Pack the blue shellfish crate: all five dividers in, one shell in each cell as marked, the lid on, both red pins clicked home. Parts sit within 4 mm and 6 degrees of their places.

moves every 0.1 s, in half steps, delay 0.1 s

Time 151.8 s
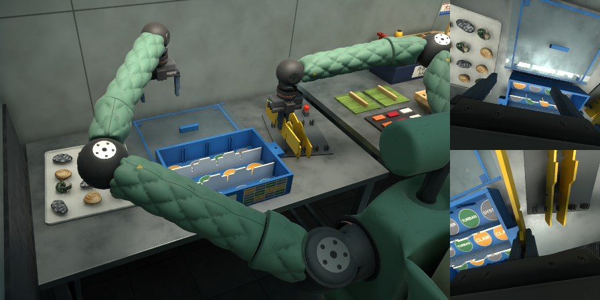C538 R550698533501600500595499532005e671627554 L447674541500600500591500541110e435646418

R417506432500492502500e392504495
R419510432500492500500e392508493
R421514436498492500500e393512491
R438518449498494502500e414514492
R456518464500496502500
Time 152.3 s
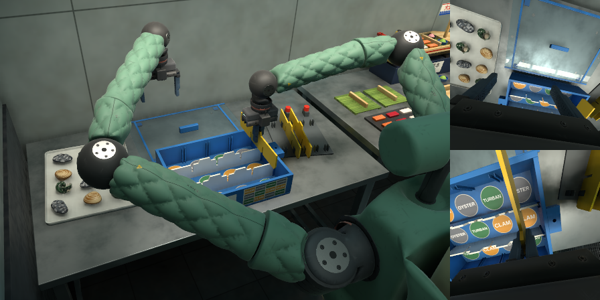C538 R530701518501600500592499539005e650626552 L447674541500600500591500541110e435646418

R481510481
hold
R504496500
hold
R502500500
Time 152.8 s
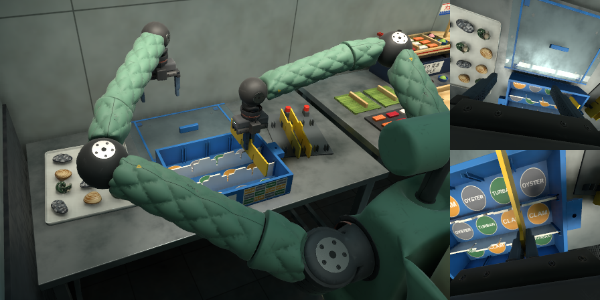C538 R524704513500600500591500540005e643627551 L447674541500600500591500541110e435645418

R500512500
R500528500
R502544498
R504554498
R504566498e481542513
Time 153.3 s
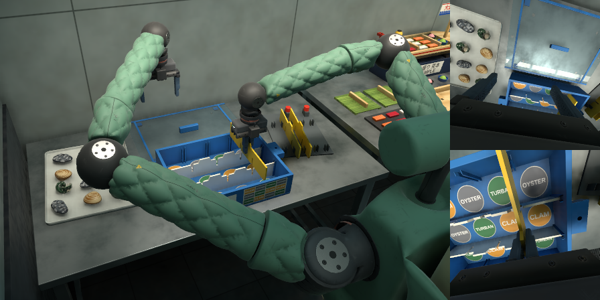C538 R523710513500600500592500540005e641629552 L447674541500600500591500541110e435645418

R502572500e478542511
R502562498e482538511
R502542498e484532509
R502518498e488524507
R504506500500500500523e490514502
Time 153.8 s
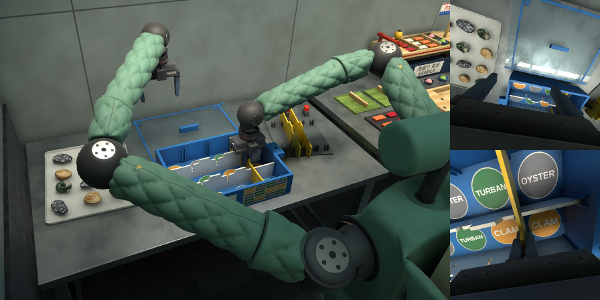C538 R524726513500600500592500540005e638637555 L447674541500600500591500541110e435645418

R504500500e492512502
Re492512502
hold
hold
R502496498
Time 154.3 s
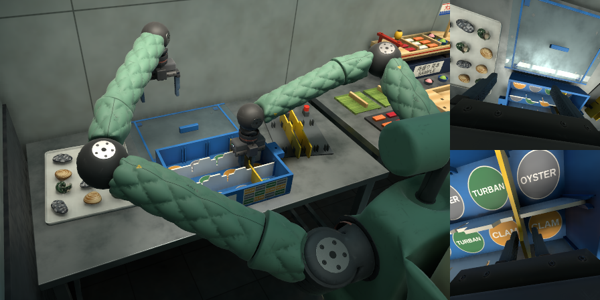C538 R524727513500600500592500540028e638637555 L447674541500600500591500541110e435645418

hold
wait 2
R502470500
R502440500
R502410498
R506396500e513462487
